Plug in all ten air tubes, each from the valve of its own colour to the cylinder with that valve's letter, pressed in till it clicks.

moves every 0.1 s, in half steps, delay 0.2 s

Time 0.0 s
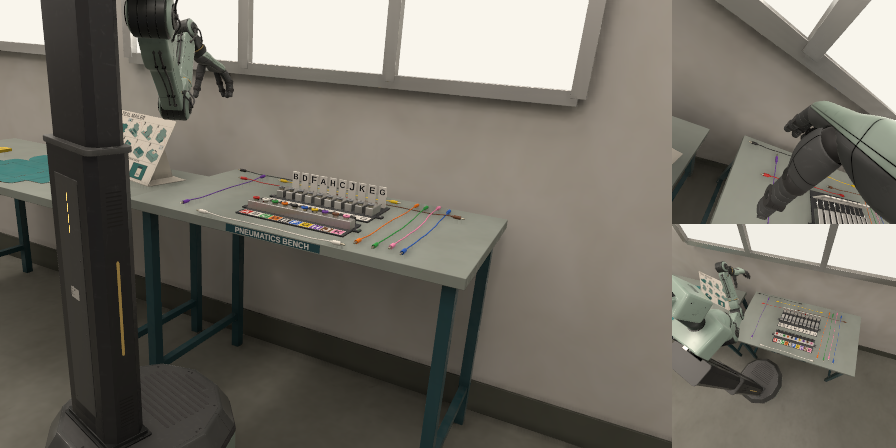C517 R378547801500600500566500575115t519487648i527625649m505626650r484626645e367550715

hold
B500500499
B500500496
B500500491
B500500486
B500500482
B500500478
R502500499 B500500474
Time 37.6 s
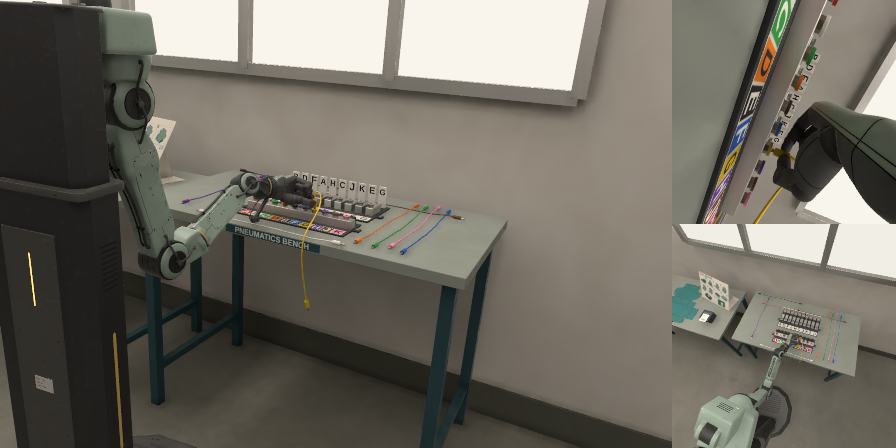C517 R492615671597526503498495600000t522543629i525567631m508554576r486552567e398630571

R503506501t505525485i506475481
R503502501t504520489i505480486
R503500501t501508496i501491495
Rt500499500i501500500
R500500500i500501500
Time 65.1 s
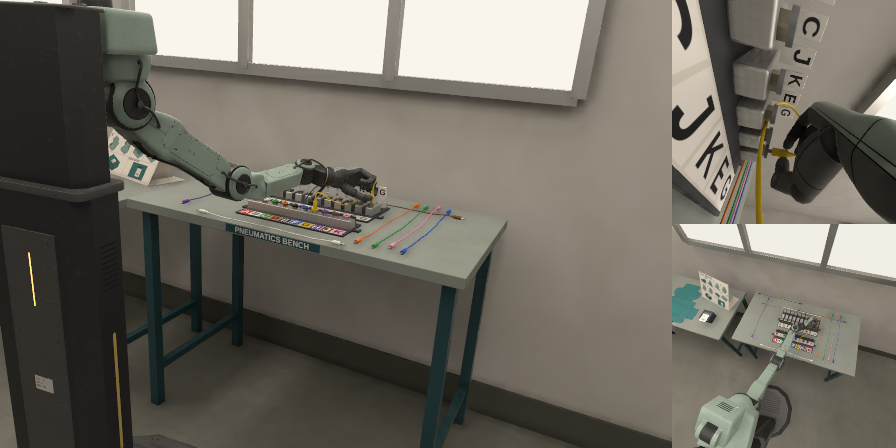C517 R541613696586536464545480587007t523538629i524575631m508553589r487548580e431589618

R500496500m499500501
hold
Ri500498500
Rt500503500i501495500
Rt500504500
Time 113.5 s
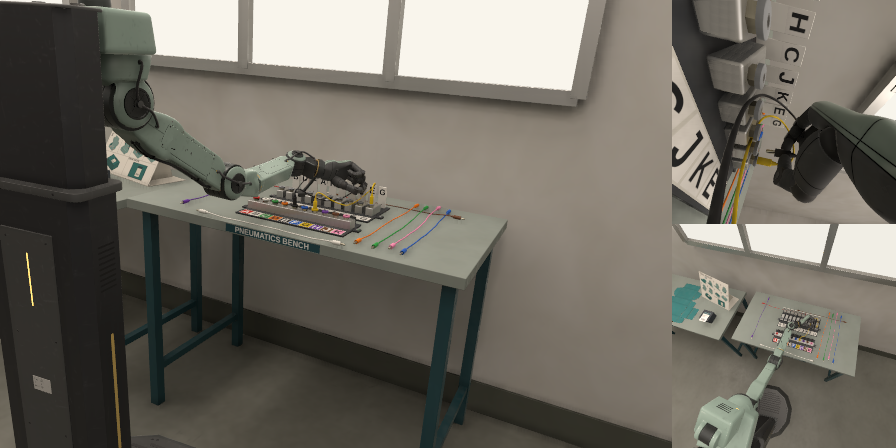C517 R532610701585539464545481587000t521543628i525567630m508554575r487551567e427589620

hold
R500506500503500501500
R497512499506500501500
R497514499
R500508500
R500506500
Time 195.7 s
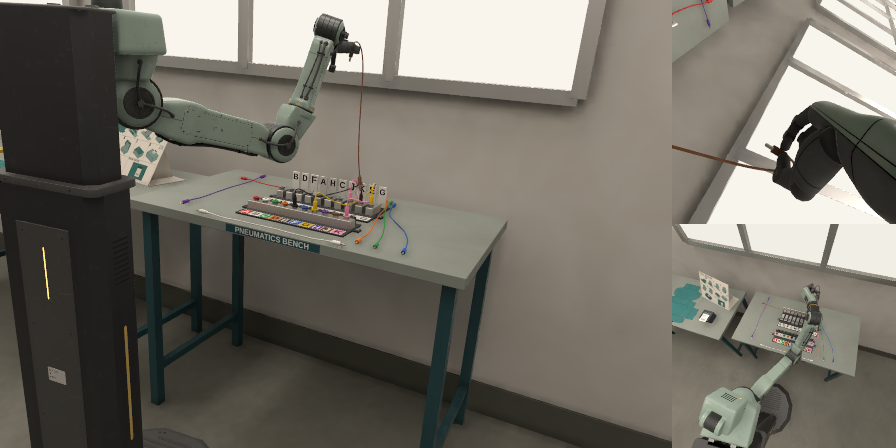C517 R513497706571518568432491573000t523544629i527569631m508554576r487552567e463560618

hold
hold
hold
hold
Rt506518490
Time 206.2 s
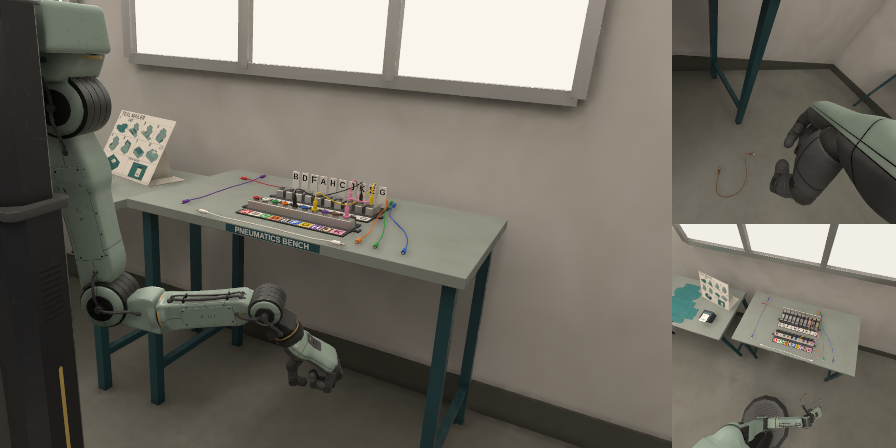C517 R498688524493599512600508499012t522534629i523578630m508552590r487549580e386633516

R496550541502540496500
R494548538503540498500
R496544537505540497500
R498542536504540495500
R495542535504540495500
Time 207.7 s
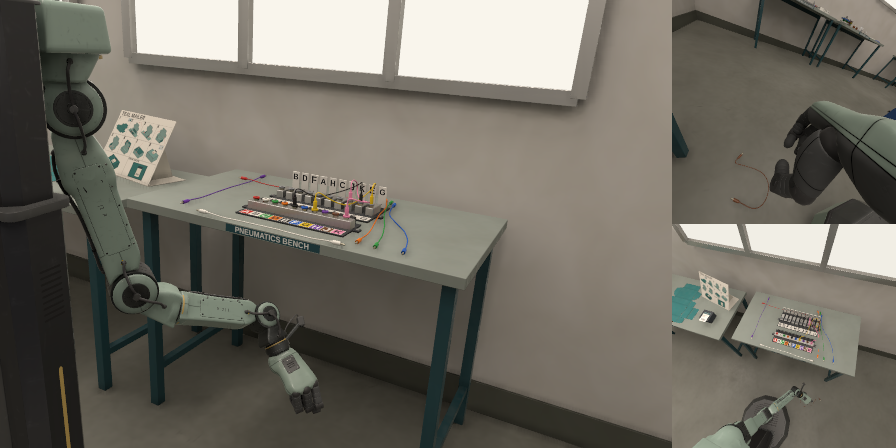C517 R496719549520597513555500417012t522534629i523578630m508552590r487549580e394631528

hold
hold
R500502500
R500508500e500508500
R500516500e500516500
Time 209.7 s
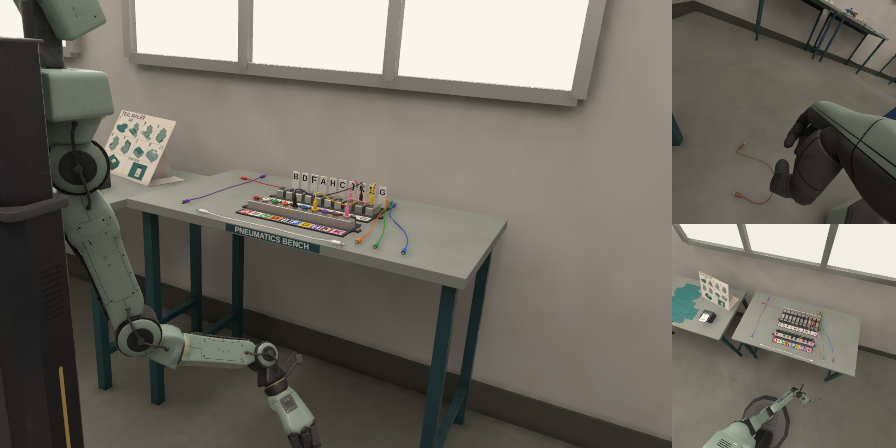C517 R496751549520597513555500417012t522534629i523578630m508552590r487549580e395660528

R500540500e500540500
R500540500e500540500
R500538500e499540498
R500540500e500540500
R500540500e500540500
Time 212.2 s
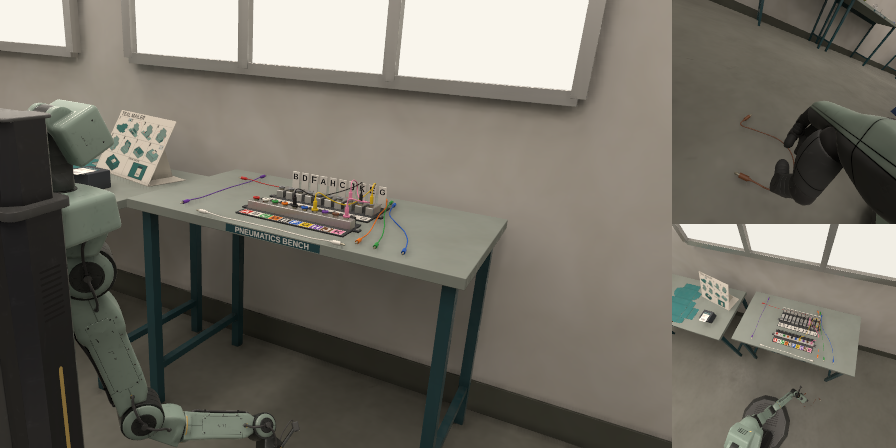C517 R496805549520597513555500417012t522534629i523578630m508552590r487549580e394717528

hold
hold
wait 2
R500504500
R500516500e500514500
R500530500e499532498
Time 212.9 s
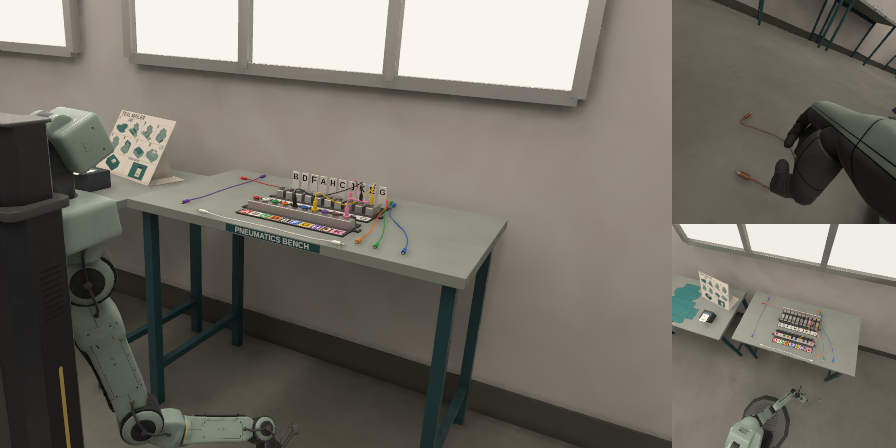C517 R496807549520597513555500417012t522534629i523578630m508552590r487549580e394718528

R498542501e500542500
R500550500e503540501
R500548500e504540502
R500544500e501540502
R501540502e500540500
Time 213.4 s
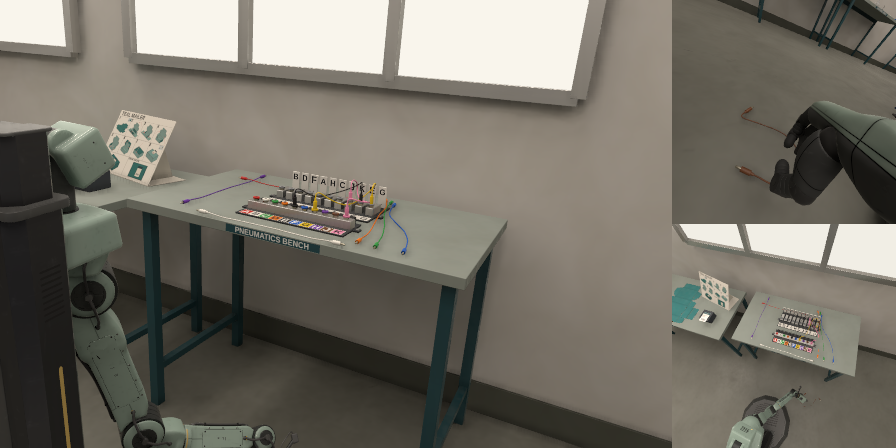C517 R496818549520597513555500417012t522534629i523578630m508552590r487549580e395728528

R500540500e500540500
R500540500e500540500
R500538500e499540498
R500538500e499540498
R500536500e497540499
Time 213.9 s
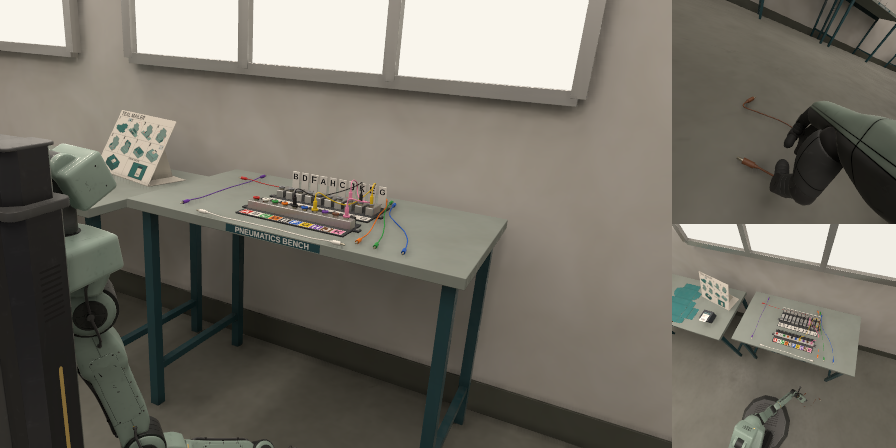C517 R496829549520597513555500417012t522534629i523578630m508552590r487549580e395740528

R500528500e493542497
hold
hold
R500500500
hold
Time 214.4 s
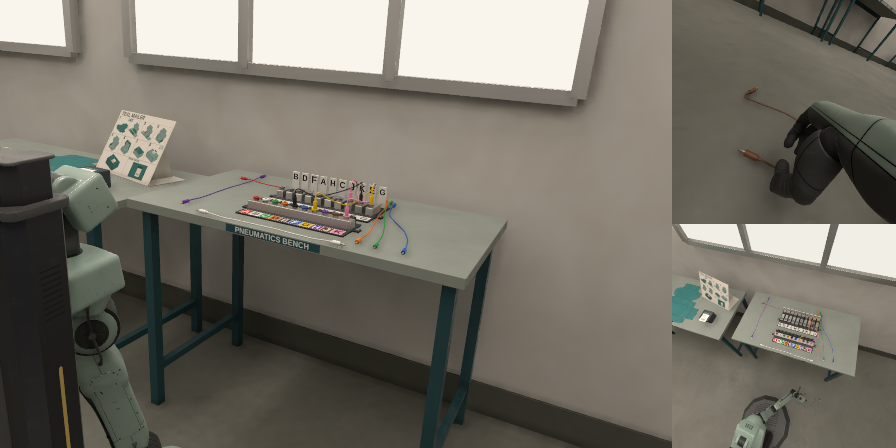C517 R496836549520597513555500417012t522534629i523578630m508552590r487549580e394747528

hold
hold
R500508500e500508500
R500518500e500518500
R500522500e500522500
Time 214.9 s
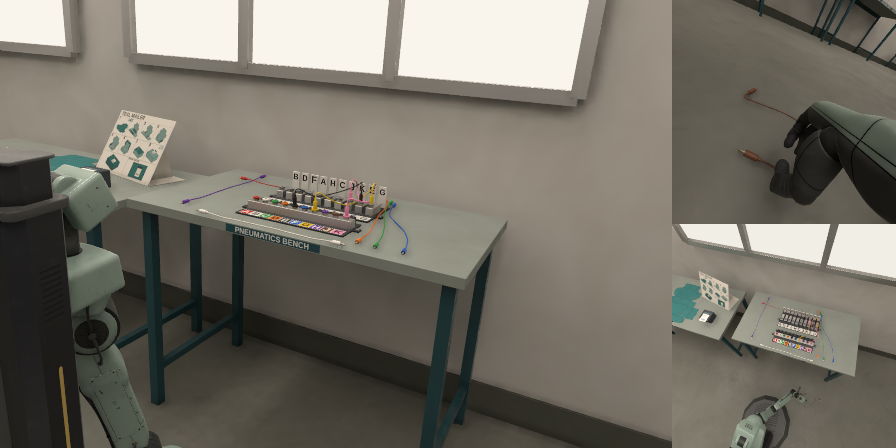C517 R496837549520597513555500417012t522534629i523578630m508552590r487549580e394748528

R500514500e500516500
hold
hold
R500500500
hold
hold
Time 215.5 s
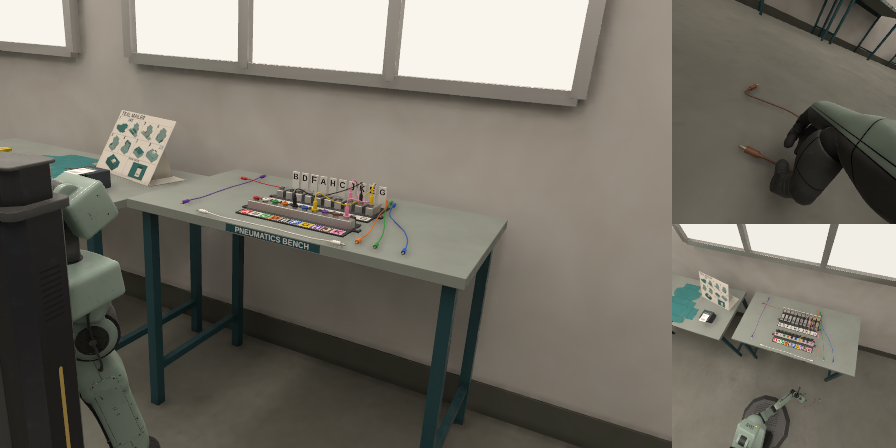C517 R496840549520597513555500417012t522534629i523578630m508552590r487549580e394751528

R508504504
R518510512500498500500
R524514518500496500500
R524516518500496500500
R524514518500496500500
R524514518
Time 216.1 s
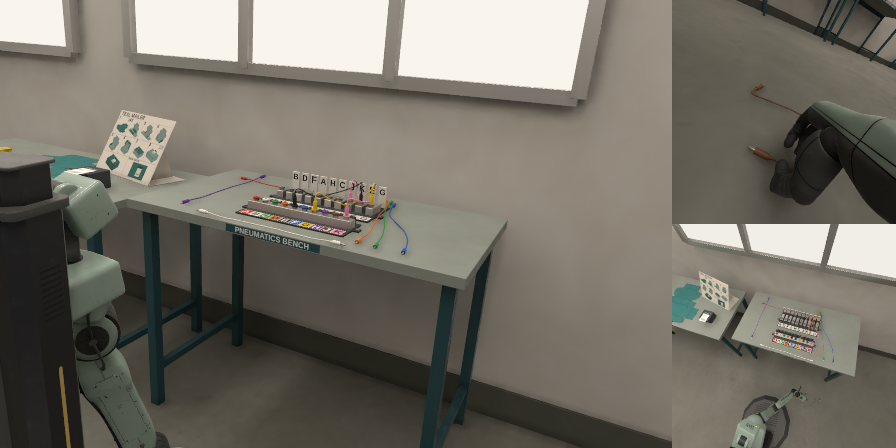C517 R501843553520597514557500418012t522534629i523578630m508552590r487549580e401749531

R520516515500498500500t500501500
R514520510t501500500
R508520504t500501500i500499500
R503514501t501505498i501495498m500500498r500500498
R499508498t500502499i500498499m499500500r500499500
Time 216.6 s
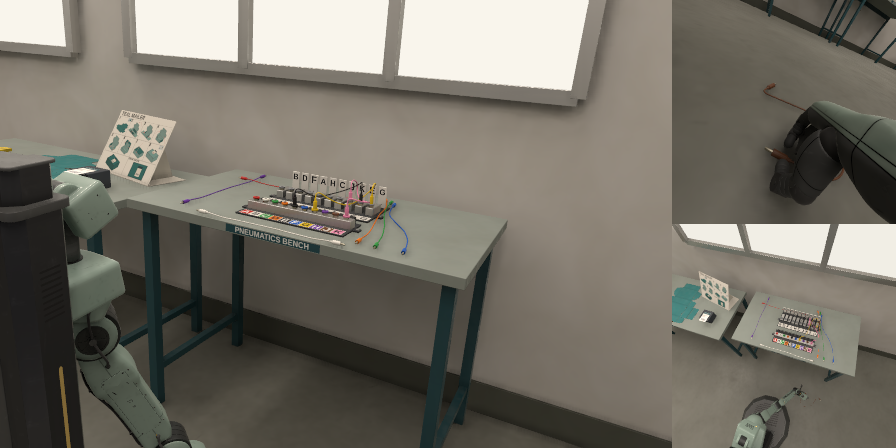C517 R505848556520597514559500419011t522535629i523578630m508552589r487549580e410745536

Rt501505498i501495498m500500497r500500498
Rt500498501i500502501m500500501r500500501
Rt500499502i500500502
Rt499501502i500497502
Rt499503501
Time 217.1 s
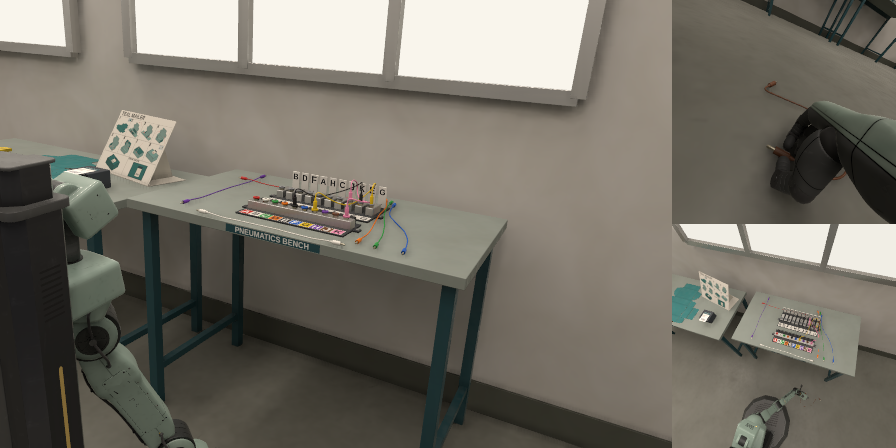C517 R505848556520597514558500419007t523538628i524575630m508552589r487548579e411745537

Ri501495500
Rt500504500i500494500
Ri500495500
Rt500503500i500495500
Rt501503498i501496497
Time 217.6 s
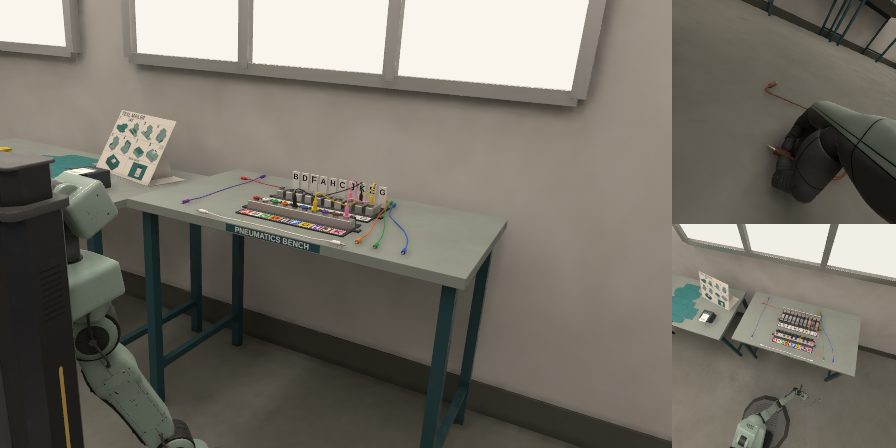C517 R505848556520597514558500419001t522540629i524569631m508552589r487548579e411745537

Rt501509495i502490493m500500497r500500497
Rt502516492i503485490m500500496r500500496
Rt502516492i503485491
R500494500t502515494i502486493m500500496r500500497
R500486500t502510496i500490495m500500496r500500497
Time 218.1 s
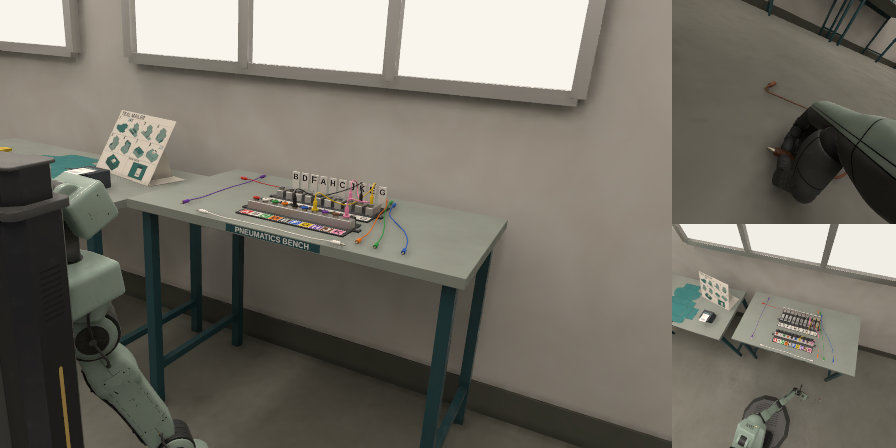C517 R505848556520597514558500419000t522542627i527566630m508552586r487548576e411745537

R500476500t502507498i500493497m500500496r500500497
R500472500m500500496r500501497
R500482500m500500496r500501497
Rr500501497
Rm500501497r500501497
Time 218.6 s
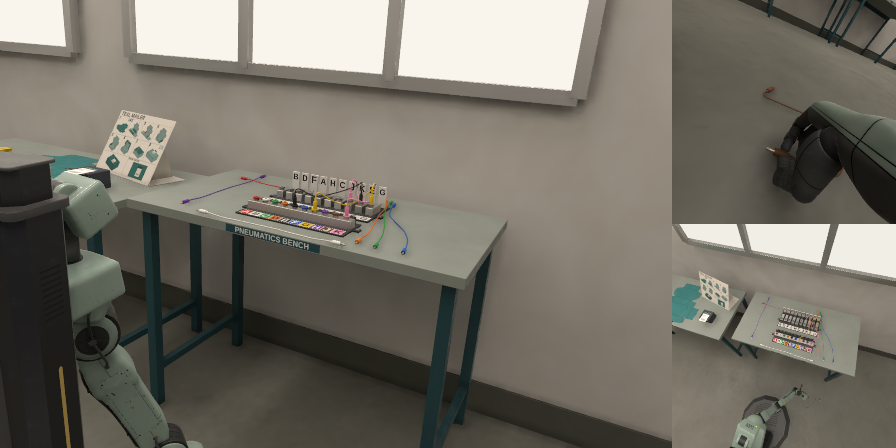C517 R505843556520597514558500419000t522542628i526567631m508553579r487549571e407747535

hold
hold
R500496500m500501499r500502499
R500476500
R500452500
R500436500
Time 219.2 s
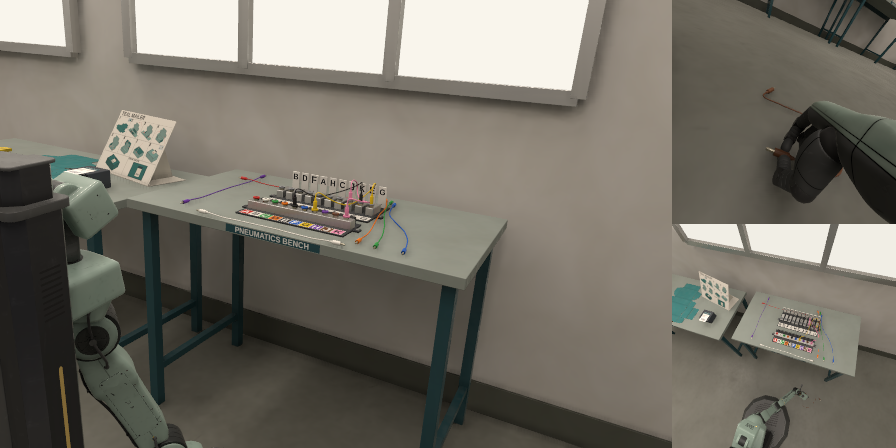C517 R505842556520597514558500419000t522542628i526567631m508554576r487551568e405747534

R499428498500498500500t502509496i501491494
R499424498498488497500t502511495i501489493
R499424498494476495500t503513494i502488492
R497426499490468492500t503514493i503486492
R497430502488464489500t503516492i503485490
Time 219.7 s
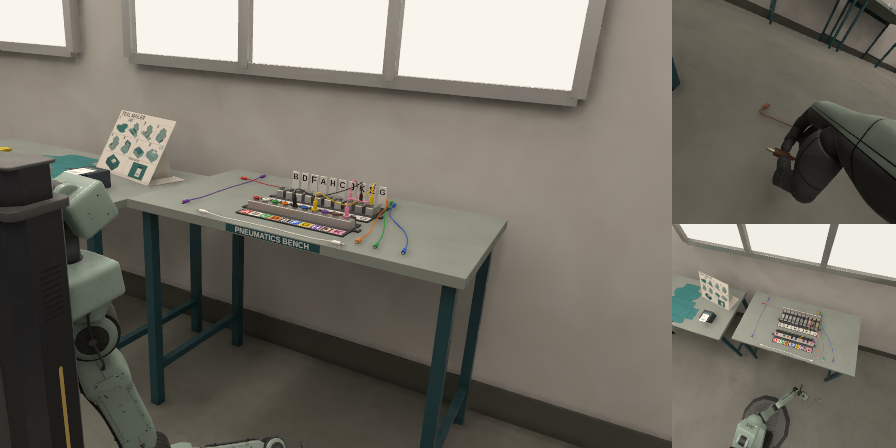C517 R505823556520597514564498423000t522542628i525566631m508554576r487552568e395751528

R497432502485462488500i503484490
R497430502484460487500t503516492
R495428503485460486500
R492426503484460484500
R492422503483460485500
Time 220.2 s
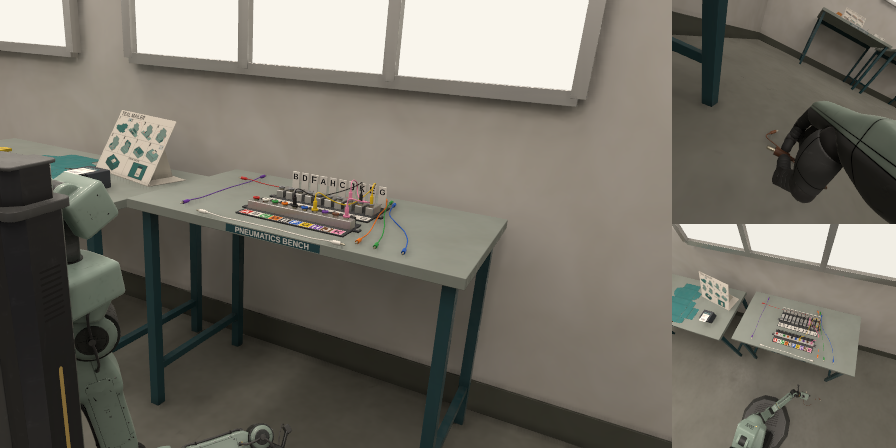C517 R504803556526596509585482451000t523542628i525566630m508554576r487552568e383753522

R492420506483460485500
R490418507483460482500
R489418505483462482500
R487414506483464482500
R487412506482464481500
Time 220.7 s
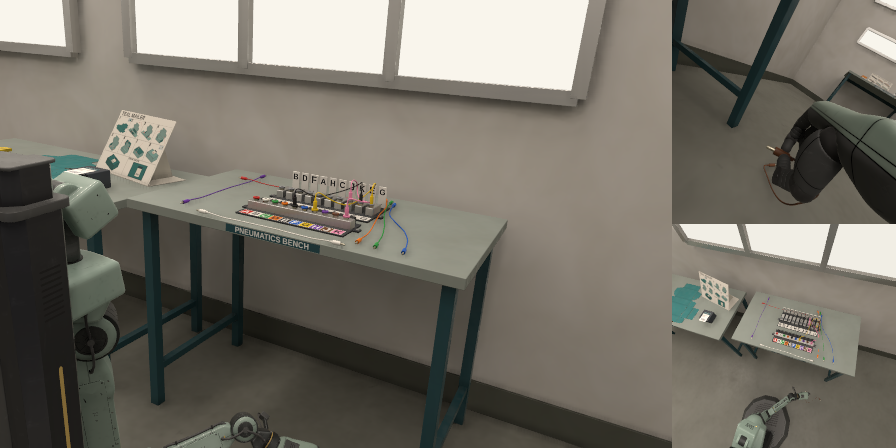C517 R501778557539592505592462495000t523542628i525566630m508554576r487552568e374754517

R485412506481464479500
R486410507481464479500
R486408507483464478500
R486410507481466476500
R484410508481466476500
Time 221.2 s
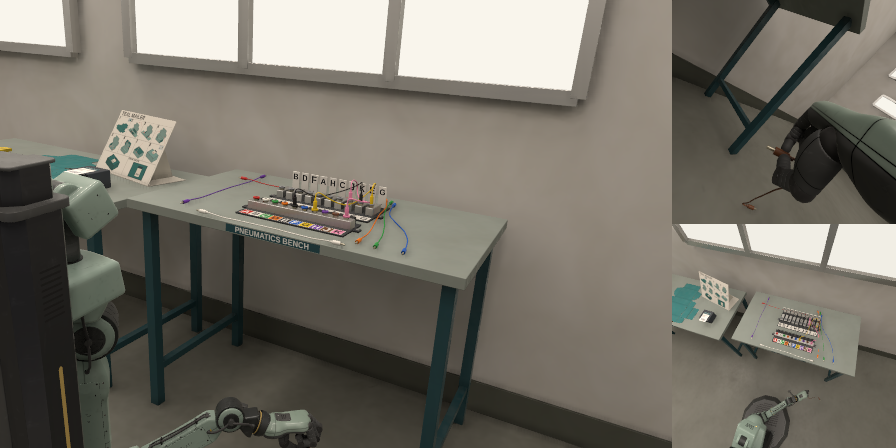C517 R498755559553585505580448530000t523542628i525566631m508554576r487552568e370754515

R486410507481466476500
R486412507482468474500
R487414506482468474500
R489418505482468474500
R489422505484468472500
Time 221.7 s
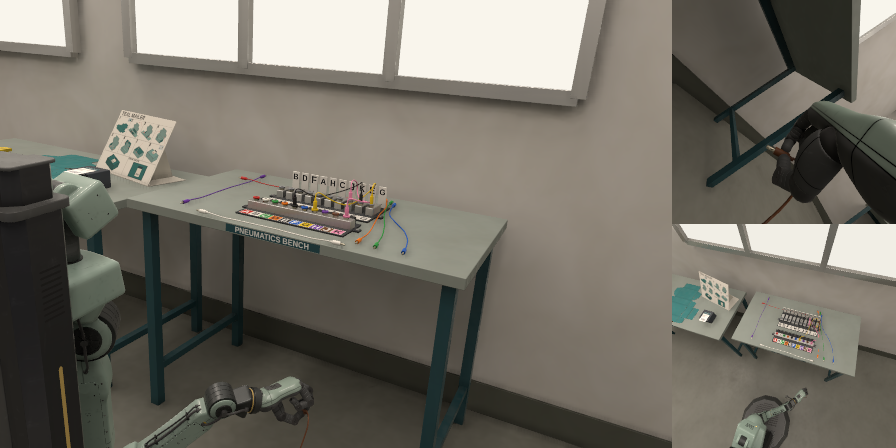C517 R495729561570571511551440562000t523542628i525566630m508554576r487552568e374754517

R488424503484468472500
R489426502484468472500
R491430504484466472500
R492434503484468472500
R493436500484468472500
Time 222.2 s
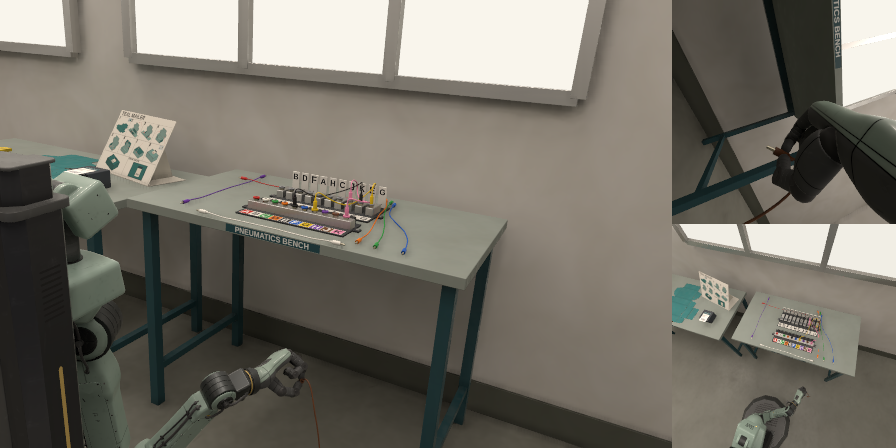C517 R491704564582551526508445583000t523542628i525566630m508554576r487552568e388753517

R493438500484468472500
R493442500484468472500
R493444500484470472500
R493452500486472476500
R494460499489476481500
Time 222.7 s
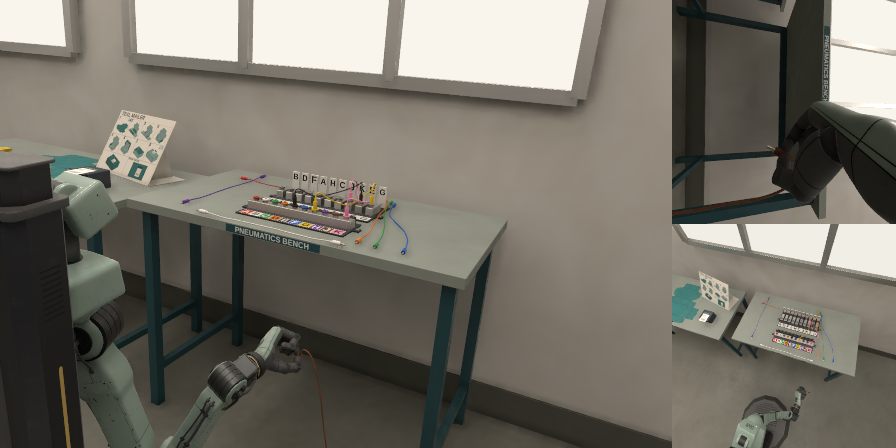C517 R489688564584534543472460587000t523542628i525566630m508554576r487552568e408748514

R497472499493484486500
R499482498496490491500t502514493i503486491
R500490500497494495500t502513494i503487492
Rt501508497i502491495m500500499r500500499
Rt501506497i502493496
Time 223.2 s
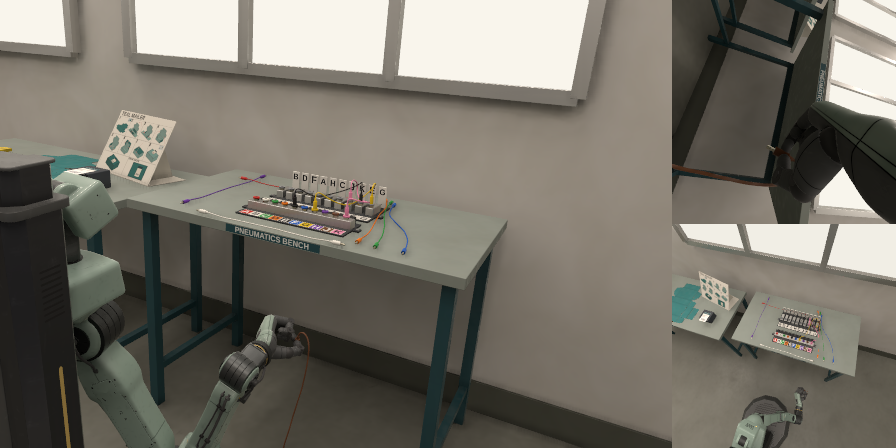C517 R487679565580525554452473584000t523542628i525566630m508554576r487552568e418743512

hold
Ri501493496
R498498501500498500500
R497492499499496496500
R497482499496490491500
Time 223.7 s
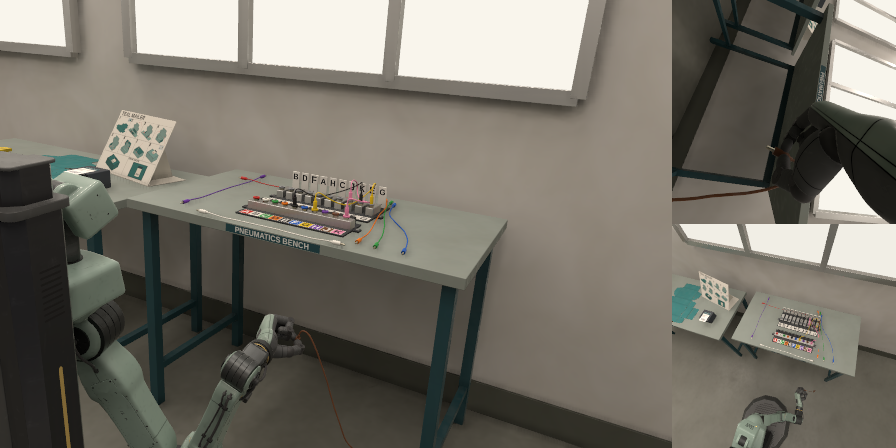C517 R487679565580526554452473583000t523542628i525566631m508554575r487552567e419743512

R496472501492484484500
R494460499490480482500
R494448499490480482500
R494440499492482484500m500500501r500500501
R496440501494490492500
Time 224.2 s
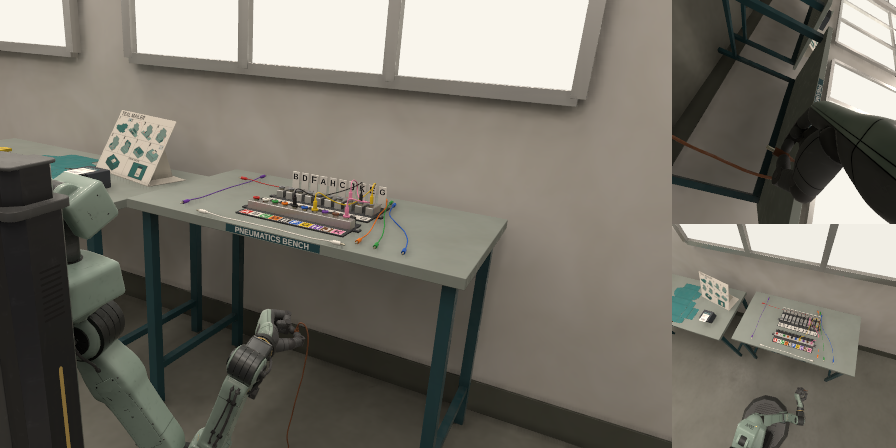C517 R486669565574519565437487576000t523542628i525566631m508554575r487552567e431736509

R494444502498496497500
R493452504
R495466503
R498484501
hold
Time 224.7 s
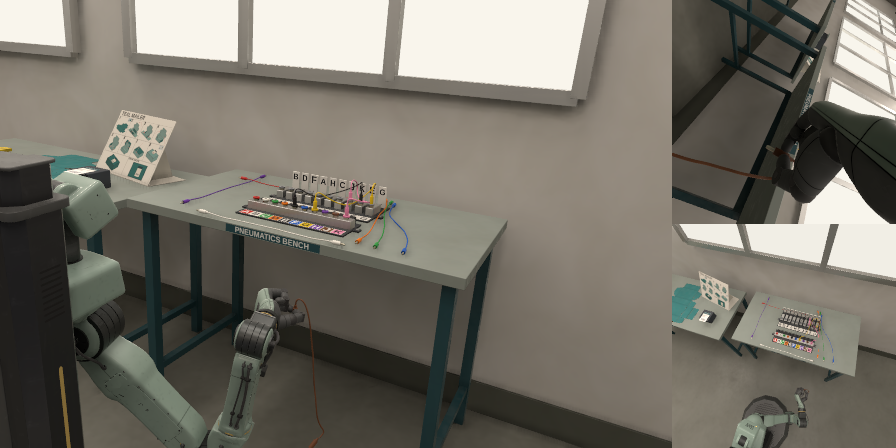C517 R484656566571517568432492573000t523542628i525566631m508554576r487552568e444725507

hold
hold
R500496500
R500490500e498492501
R500482500e497484499
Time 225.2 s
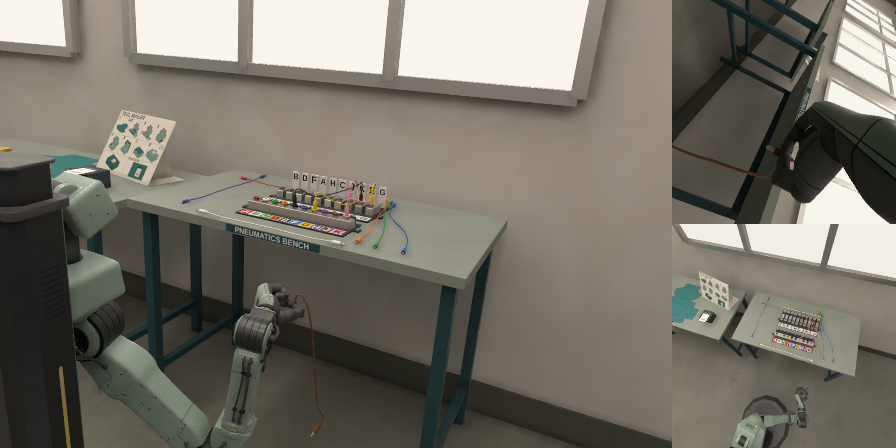C517 R484654566571517568432492573000t523542628i525566631m508554576r487552568e444725507

R497478499500502500500e497478499
R500472500e498474501
R500466500e500466500
R500460500e502460499
R500454500e504456499
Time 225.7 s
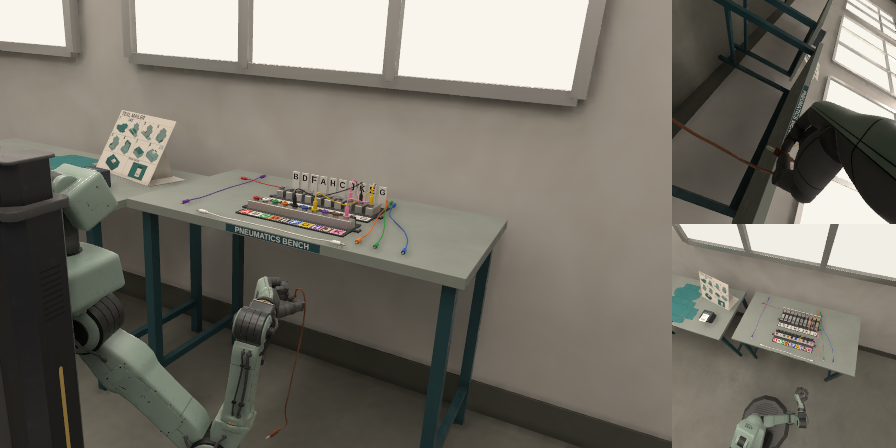C517 R484648566572517567433491574000t523542628i525566631m508554576r487552568e444718507

R500450500e509452499
R498456501e504458499
R500462500e497464499
R500460500e497462499
R500460500e497460499
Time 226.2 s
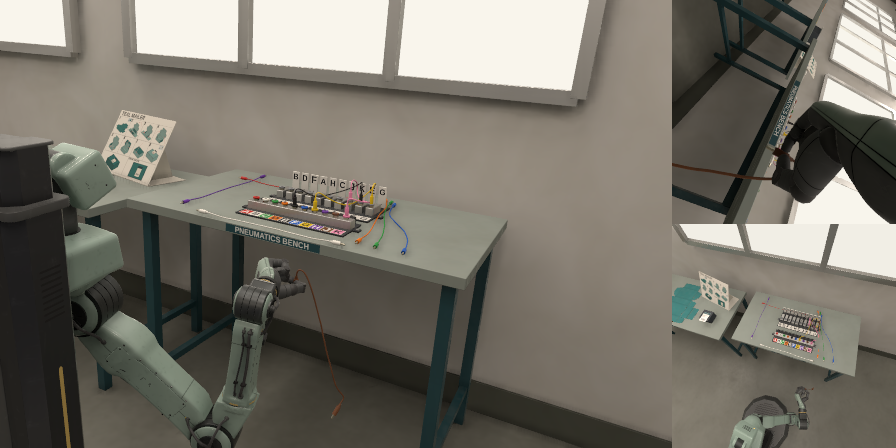C517 R484636566572517567433491574000t523542628i525566631m508554576r487552568e445706507

R500458500e500458500
R500456500e502458499
R499460498e500460500
R498460501e500462500
R498462501e500462500
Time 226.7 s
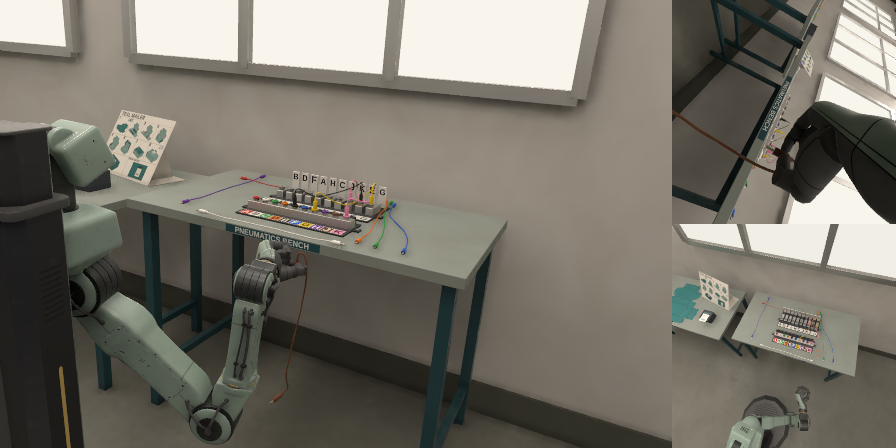C517 R484624566572517567433491574000t523542628i525566631m508554576r487552568e445694507

R500462500e500462500
R500462500e497462499
R500458500e500460500
R500460500e500460500
R500462500e499462498
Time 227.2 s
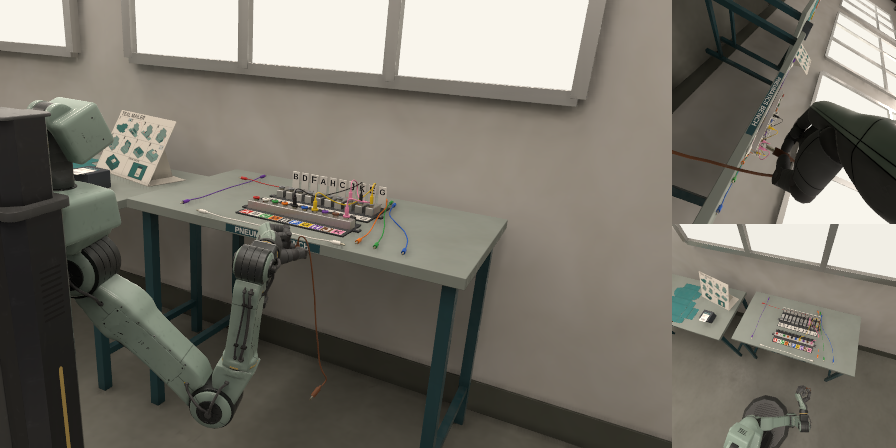C517 R484613566572517567433491574000t523542628i525566631m508554576r487552568e445683507

R500462500e497462499
R500458500e500458500
R500458500e500460500
R500460500e499462498
R500460500e500460500
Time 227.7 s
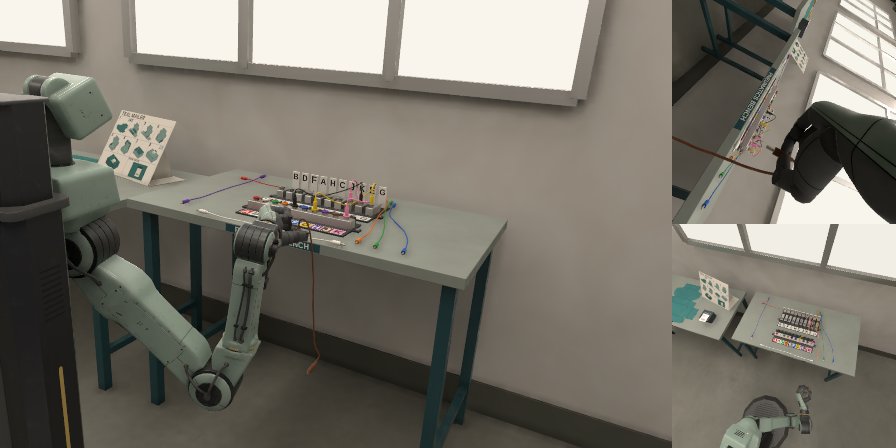C517 R484601566572517567433491574000t523542628i525566631m508554576r487552568e445672507

R498460501e500460500
R498462501e497462499
R500460500e499460498
R499458498e502458499
R499460498e500460500
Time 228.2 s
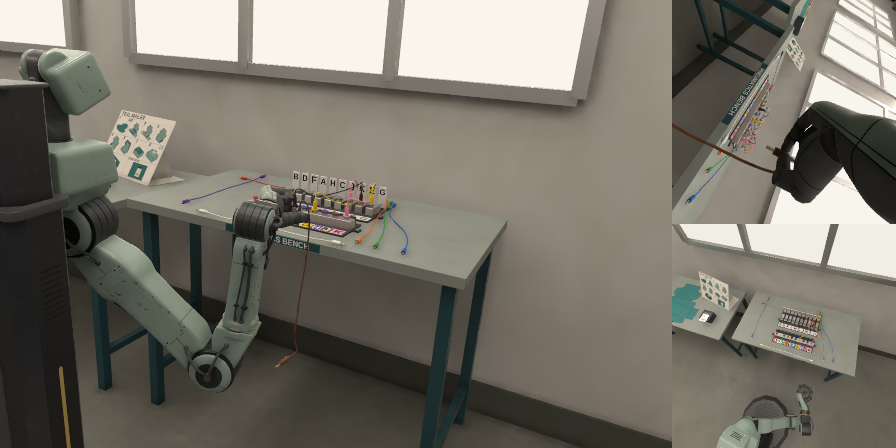C517 R484589566572517567433491574000t523542628i525566631m508554576r487552568e445660507

R500460500e498462501
R500458500e500458500
R500458500e500458500
R500458500e500458500
R500458500e500460500
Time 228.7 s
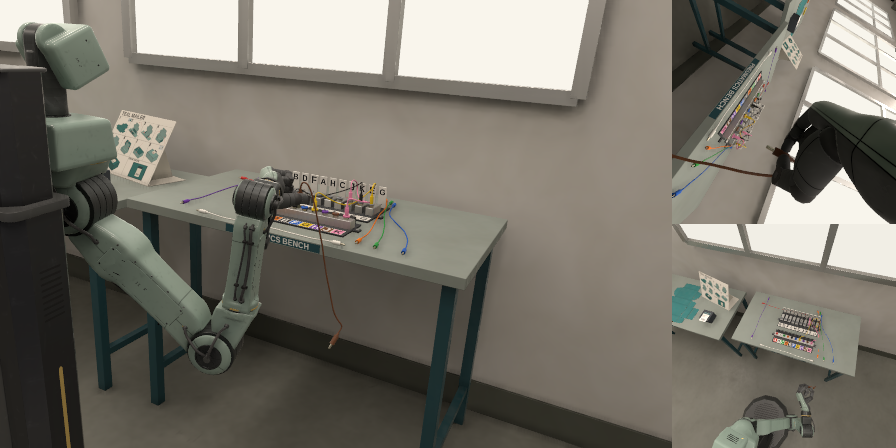C517 R484579566572517567433491574000t523542628i525566631m508554576r487552568e445649507

R498460501e498462501
R498460501e498460501
R500460500e500460500
R500460500e500460500
R500462500e497462499
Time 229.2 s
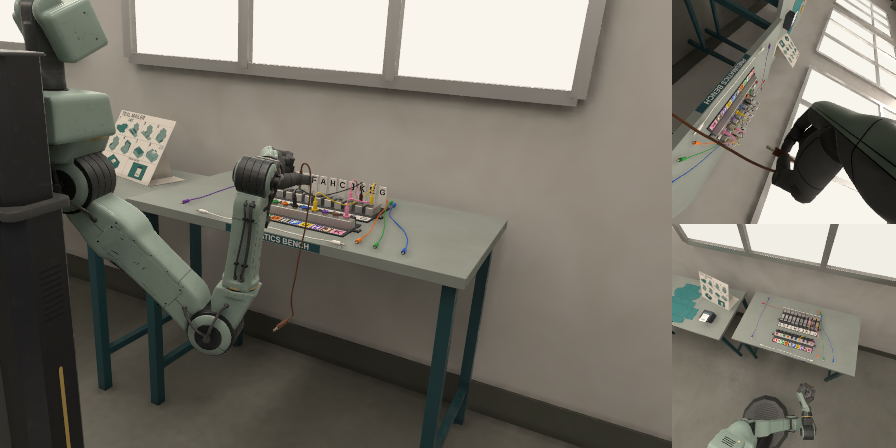C517 R484566566572517567433491574000t523542628i525566631m508554576r487552568e445637507

R500466500e493466500
R500472500e491470501
R500478500e496478501
R500484500e500486500
R500490500t500507497e502492499
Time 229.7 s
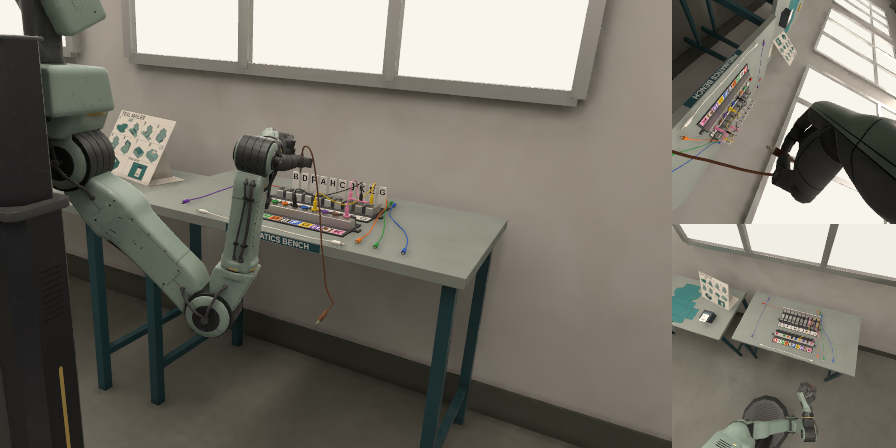C517 R484558566572517567433491574000t523542628i525566631m508554576r487552568e443629508

hold
hold
hold
B505500500
B516500500
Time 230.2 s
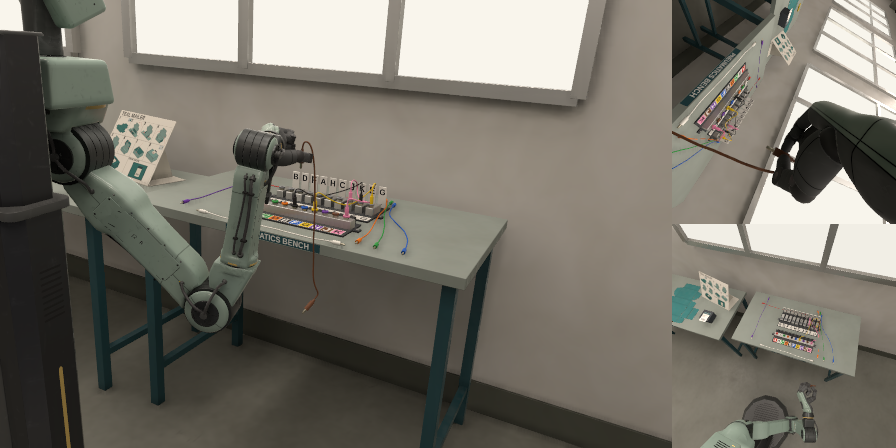C517 R484557566572517567433491574000t522542628i525566631m508554576r487552568e443628507

B530500500
B541500500
B545500499
B541500499
R498498497 B532500500
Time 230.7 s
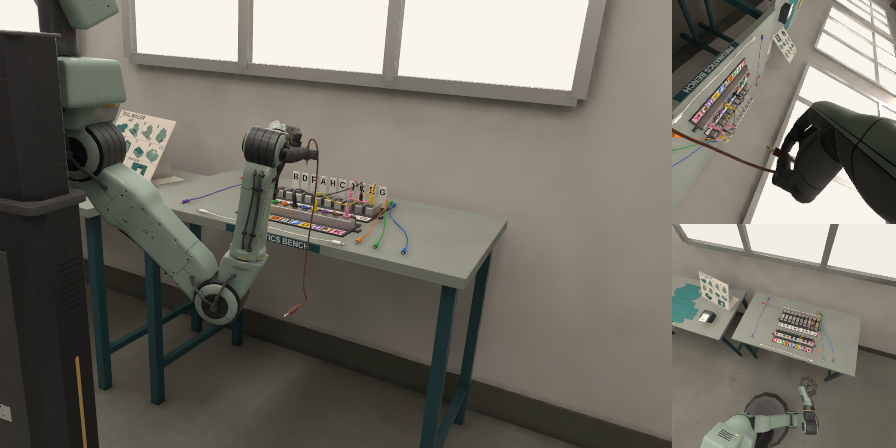C517 R489557580572517567433491574000t522542628i525566631m508554576r487552568e449628523

B519500500
hold
hold
hold
hold
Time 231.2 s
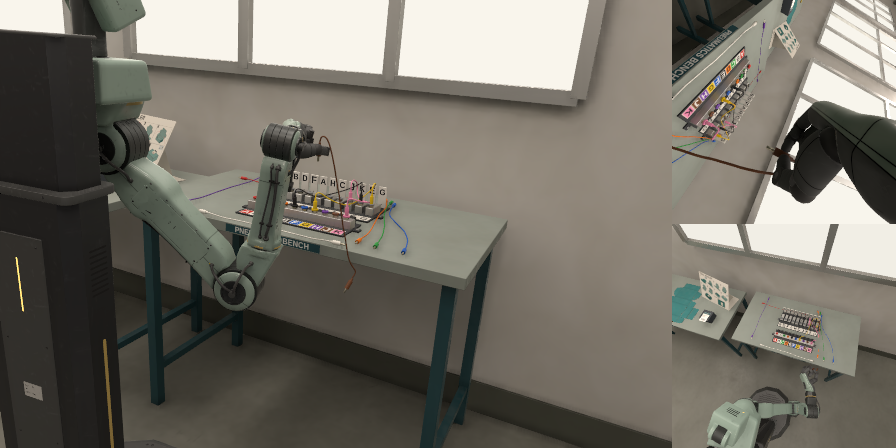C517 R494557591572517567433492574000t522542628i525566631m508554576r487552568e453628532

hold
hold
hold
hold
hold
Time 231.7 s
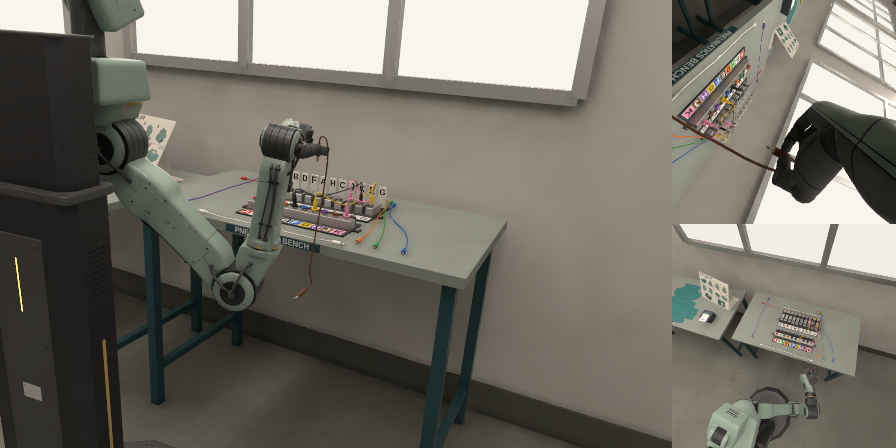C517 R493557590572517567433491574000t522542628i525566631m508554576r487552568e453628532

R503508519500504500500
R507516539500508500500
R509522552498514501500
R510524561499520503500i501492495
R511528570499526503500t500509496i502490494
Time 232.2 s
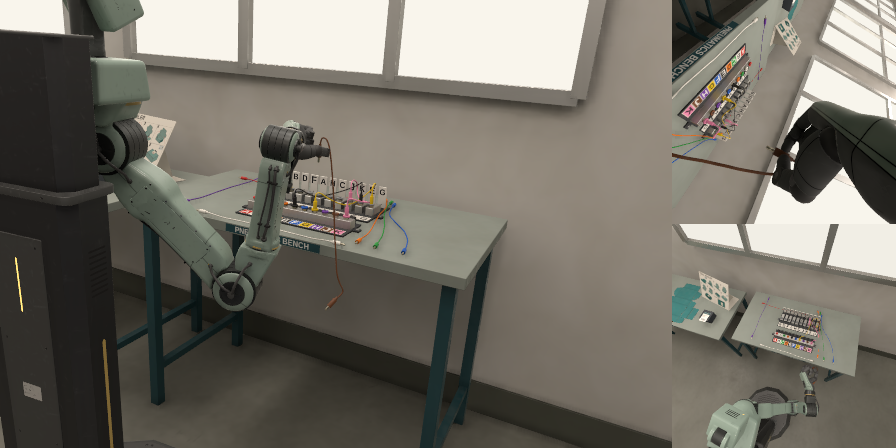C517 R495560597576518563438491578000t522542628i525566631m508554576r487552568e450630539

R512534579499528503500t501511495i503488493
R515536586499526503500t501513494i503487492
R516538591499526503500t502515493i502485490
R517538592499526503500t502517491
R517540592498524504500i503484489
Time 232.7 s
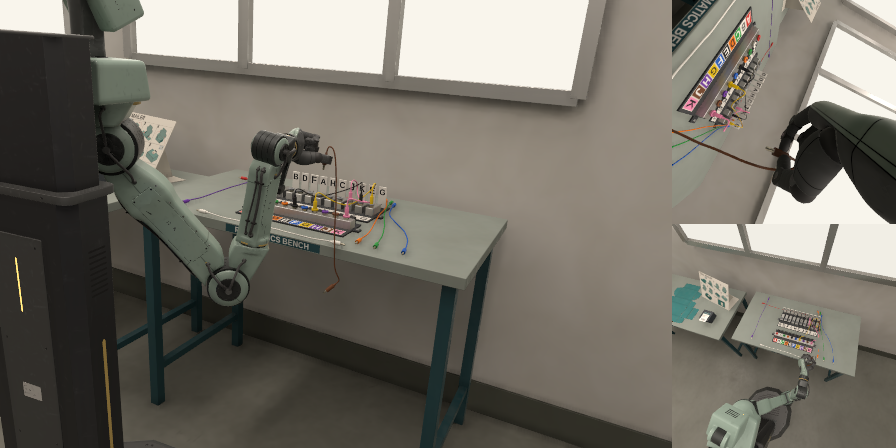C517 R500570619588521542459490591000t522542628i525566631m508554576r487552568e439637559

R518542594498524504500
R519546599497526502500
R519550599497528502500
R518558594497528502500
R516564588496530501500
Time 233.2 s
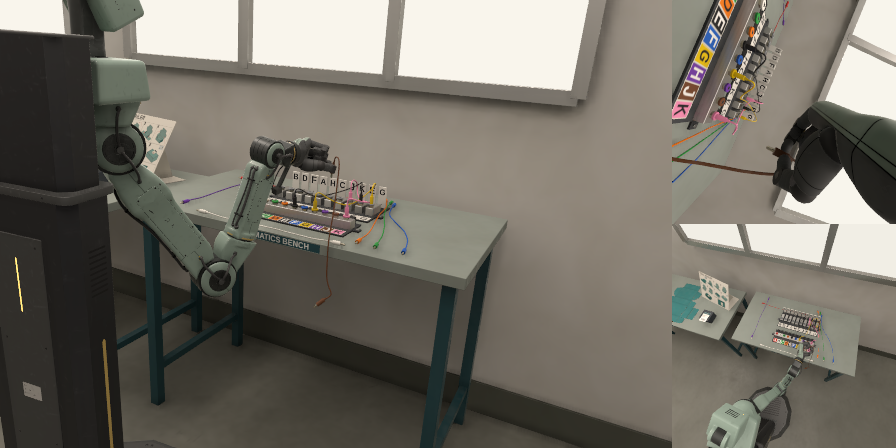C517 R506581642594525521480492598000t522542628i525566631m508554576r487552568e425639577

R512566574496530498500
R508566558496528498500
R504564538496526498500
R503558522498522497500
R502548511499514496500
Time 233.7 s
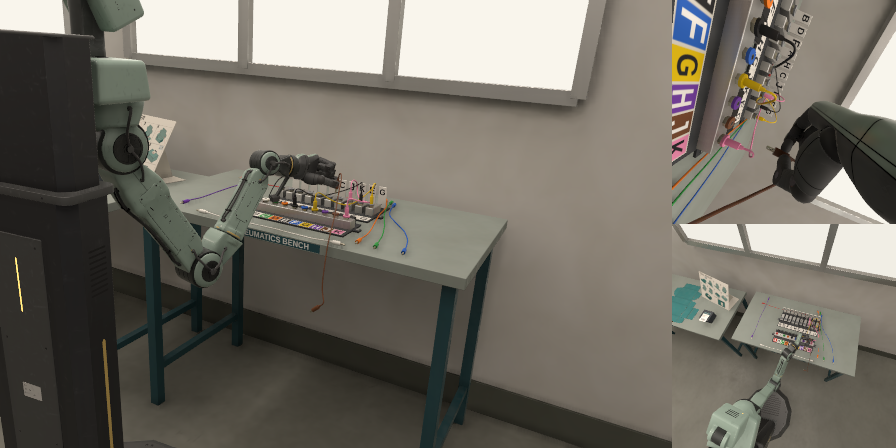C517 R509598661596526493508496600000t522542628i525566631m508554576r487552568e415640585

R502536503499508498500t503515493i503486491
R500522500500504500500t502513494i502487492r500500499
R498510501t502509496i502491494m500500499
R500506500t501506497i501493495
Rt501509497i499491496
